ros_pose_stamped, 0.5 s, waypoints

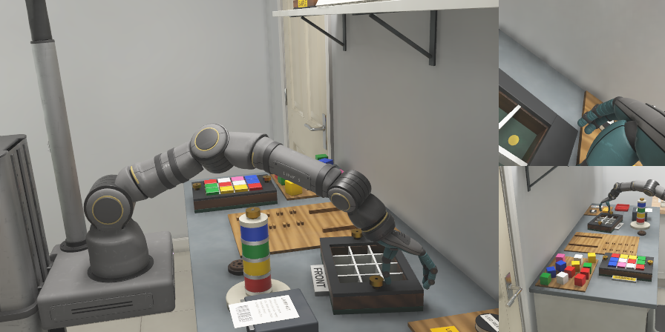R 630 -265 977, -1 0 -100, 94 -35 -1, 58, tips 13 6 105, 18 77 106, 4 77 106. Base. Camera 222 -1111 1493, 13 95 -28, 99 -16 -7
pose: {position: {x: 0.6298, y: -0.2648, z: 0.9768}, orientation: {x: -0.822, y: -0.570, z: 0.001, w: 0.003}}
gripper: {position: 0.0580}
thumb: {thumb_x: 0.0134, thumb_y: 0.0063, thumb_z: 0.1045}
index: {index_x: 0.0183, index_y: 0.0769, index_z: 0.1059}
middle: {middle_x: 0.0038, middle_y: 0.0767, middle_z: 0.1057}
base: {forward: 0.0000, left: 0.0000, turn_left: 0.000}

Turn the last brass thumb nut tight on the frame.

pose: {position: {x: 0.6050, y: -0.2720, z: 0.9762}, orientation: {x: -0.821, y: -0.571, z: 0.000, w: 0.002}}
gripper: {position: 0.0617}
thumb: {thumb_x: 0.0127, thumb_y: 0.0020, thumb_z: 0.1046}
index: {index_x: 0.0182, index_y: 0.0763, index_z: 0.1058}
middle: {middle_x: 0.0038, middle_y: 0.0761, middle_z: 0.1057}
base: {forward: -0.0001, left: -0.0002, turn_left: 0.000}
